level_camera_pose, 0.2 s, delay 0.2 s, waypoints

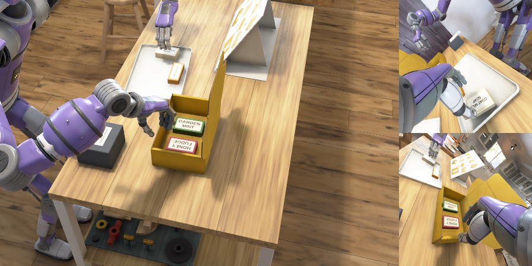R -109 926 900, 16 99 -3, 67 -9 74, 29, tips 15 25 125, 21 69 125, 4 69 126, -12 69 122. L -113 1007 1430, 10 99 -3, 29 0 96, 66, tips 15 -6 124, 21 -87 126, 4 -87 125, -12 -88 122. Base. Camera 1088, 1 72 69, 100 -1 0
R473732475516599497567491574029t500500500i500500500m500500500r500500500 L472752608510599497529500596066t500500500i500500500m500500500r500500500 B500500500

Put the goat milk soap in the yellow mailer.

R473732475517599496567492574028t500500499r500499500 L471755609510599497529500596067i501500500
